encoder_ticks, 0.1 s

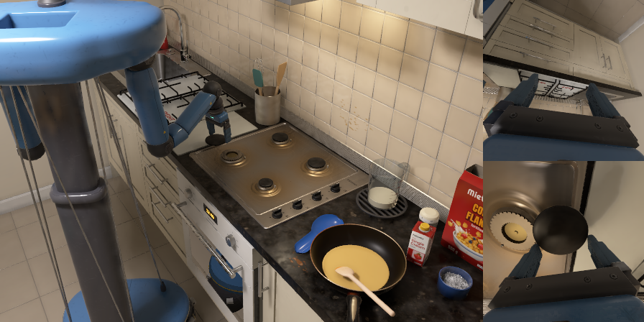R joints 40 1 115 0 -108 6, 365 -459 64, 10 -9 -99, 72 69 1, 89. L joints 20 2 132 36 -110 -48, 464 224 198, 45 -42 -79, 73 68 5, 94. Torso joints 789. Base. Camera -1376 -499 1066, 84 -2 -55, -4 -100 -2
2507,2057,3356,2044,820,2112,89,2275,2066,3553,2457,794,1499,94,789,0,0,2048

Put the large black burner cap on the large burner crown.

2584,2049,3364,2041,819,2132,80,2274,2065,3553,2456,794,1499,94,789,0,0,2048
